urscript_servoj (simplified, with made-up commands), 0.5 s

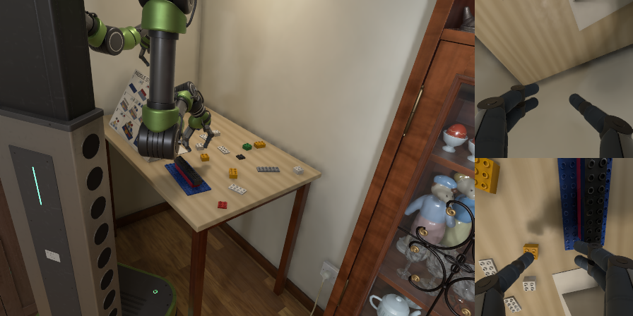R joints -13 -17 117 -31 -76 -122, 398 -194 89, 0 6 -100, -73 68 3, 58, tips 0 -38 145, 12 37 147, -12 37 146. L joints -7 49 56 -38 -103 -63, 782 206 280, 37 1 -93, -35 93 -13, 44, tips 0 31 145, 12 -30 147, -12 -30 147. Torso joints 703. Base. Camera -706 -623 698, 85 20 -48, 28 -95 11
right: servoj([-0.2332, -0.2960, 2.0338, -0.5338, -1.3340, -2.1219])
right: rq_move(138)
right: set_thumb([0.000, -0.038, 0.145])
right: set_index([0.012, 0.037, 0.147])
right: set_middle([-0.012, 0.037, 0.146])
left: servoj([-0.1280, 0.8487, 0.9853, -0.6700, -1.7971, -1.0960])
left: rq_move(166)
left: set_thumb([0.000, 0.031, 0.145])
left: set_index([0.012, -0.030, 0.147])
left: set_middle([-0.012, -0.030, 0.147])
set_torso([0.703])
set_base([0.000, 0.000, 0.0000])

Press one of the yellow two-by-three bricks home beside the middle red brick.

right: servoj([0.0819, -0.0206, 1.7751, -0.3787, -1.1630, -2.3741])
right: rq_move(136)
right: set_middle([-0.012, 0.038, 0.146])
left: servoj([-0.1282, 0.8473, 0.9884, -0.6704, -1.7984, -1.0967])
left: rq_move(165)
set_base([0.000, 0.000, -0.0002])
